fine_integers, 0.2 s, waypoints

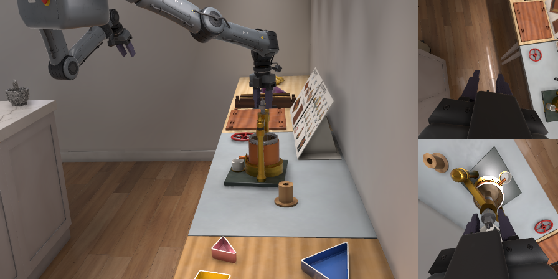R 620 -329 300, 0 0 -100, -6 100 0, 43. L 529 402 476, 52 17 -84, 30 -95 0, 40. Base. Camera -842 -1476 758, 67 67 -30, 69 -72 -5
61972,-32940,29987,957,-31395,32,4281,52928,40181,47626,-28958,-4471,-8527,3989,0,0,0

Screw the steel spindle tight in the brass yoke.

61966,-32934,29986,944,-31396,32,280,52915,40146,47607,-28959,-4470,-8527,3989,30,-2,-2
